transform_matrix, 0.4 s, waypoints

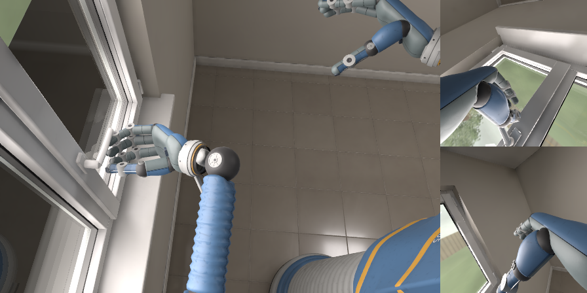R 672 -95 1663, 59 64 -49, 80 -53 27, 154, tips 26 -17 196, 37 167 199, 7 168 200, -22 168 194. L 840 507 1444, 50 86 -11, -73 48 49, 20, tips 27 -52 198, 37 -98 200, 7 -98 199, -25 -100 194. Camera 392 572 2264, 33 -34 -88, -66 -75 4
right matrix: 0.085 0.801 0.593 0.672 0.553 -0.533 0.641 -0.095 0.829 0.273 -0.488 1.663; gripper: 0.154; thumb: 0.026 -0.017 0.196; index: 0.037 0.167 0.199; middle: 0.007 0.168 0.200; ring: -0.022 0.168 0.194
left matrix: -0.475 -0.727 0.495 0.840 0.162 0.481 0.862 0.507 -0.865 0.490 -0.111 1.444; gripper: 0.020; thumb: 0.027 -0.052 0.198; index: 0.037 -0.098 0.200; middle: 0.007 -0.098 0.199; ring: -0.025 -0.100 0.194

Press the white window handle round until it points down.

right matrix: 0.082 0.801 0.593 0.671 0.552 -0.532 0.642 -0.093 0.830 0.274 -0.486 1.664
left matrix: -0.393 -0.760 0.518 0.842 0.237 0.460 0.856 0.473 -0.888 0.459 -0.001 1.519; gripper: 0.021; middle: 0.007 -0.098 0.200; ring: -0.022 -0.098 0.193
